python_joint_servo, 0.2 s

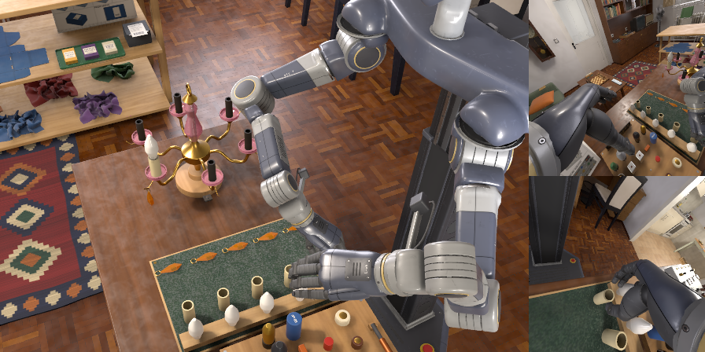R joints 16 61 -95 85 96 -68 -71, 318 59 85, 0 0 -100, -69 73 0, 40, tips 15 19 124, 24 74 125, 6 74 125, -10 40 66, -21 39 60. L joints 50 71 -19 79 84 -111 -6, 486 311 432, -7 -42 -91, -85 50 -16, 96, tips 15 12 123, 21 -106 124, 4 -106 125, -13 -107 122, -28 -104 102. Torso joints 647. Base. Camera 830 738 1217, -32 -62 -72, -89 45 0
right.servo_j([0.288, 1.072, -1.660, 1.492, 1.683, -1.181, -1.231])
right.gripper.move(0.040)
right.move_thumb(0.015, 0.019, 0.124)
right.move_index(0.024, 0.074, 0.125)
right.move_middle(0.006, 0.074, 0.125)
right.move_ring(-0.010, 0.040, 0.066)
right.move_little(-0.021, 0.039, 0.060)
left.servo_j([0.878, 1.233, -0.334, 1.383, 1.472, -1.939, -0.111])
left.gripper.move(0.096)
left.move_thumb(0.015, 0.012, 0.123)
left.move_index(0.021, -0.106, 0.124)
left.move_middle(0.004, -0.106, 0.125)
left.move_ring(-0.013, -0.107, 0.122)
left.move_little(-0.028, -0.104, 0.102)
torso.move(0.647)
base.move(0.000, 0.000, 0.000)

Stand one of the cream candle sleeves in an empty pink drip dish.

right.servo_j([0.290, 1.050, -1.669, 1.469, 1.671, -1.173, -1.255])
right.move_index(0.024, 0.075, 0.125)
